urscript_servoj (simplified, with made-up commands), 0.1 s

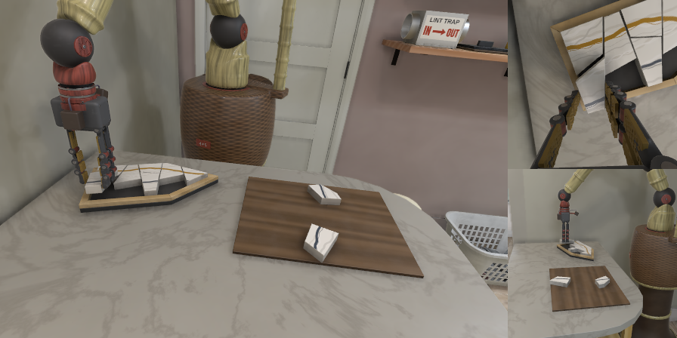R joints 1 27 31 83 0 39 -25, 643 -13 73, 0 0 -100, -39 92 0, 42. Torso joints 296. Base. Camera 1044 516 432, -82 -30 -48, -39 92 9
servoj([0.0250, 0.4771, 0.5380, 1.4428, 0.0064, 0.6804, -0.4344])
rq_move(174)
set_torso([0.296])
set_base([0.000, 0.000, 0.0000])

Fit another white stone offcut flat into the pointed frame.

servoj([0.0261, 0.4855, 0.5465, 1.4438, 0.0068, 0.6625, -0.4366])
rq_move(183)
